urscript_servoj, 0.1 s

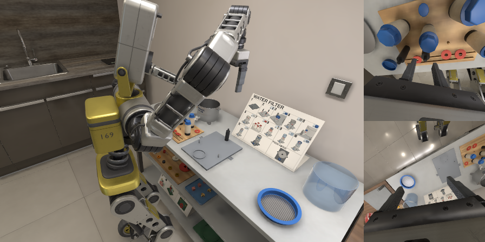R joints 158 30 -123 84 -36 105 -136, 363 -176 515, 0 0 -100, 0 100 0, 110. L joints 106 65 -125 101 -81 83 22, 372 365 112, -25 5 -97, -17 -98 0, 40. Torso joints 415. Base. Camera -68 -728 767, 36 77 -53, 91 -40 3
servoj([2.7657, 0.5272, -2.1553, 1.4726, -0.6250, 1.8382, -2.3740]) # right
rq_move(0) # right
servoj([1.8498, 1.1363, -2.1769, 1.7598, -1.4174, 1.4467, 0.3788]) # left
rq_move(163) # left
set_torso([0.415])
set_base([0.000, 0.000, 0.0000])

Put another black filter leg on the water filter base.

servoj([1.8288, 1.1244, -2.1784, 1.7492, -1.4218, 1.4262, 0.3798]) # left
set_base([0.000, 0.000, -0.0003])
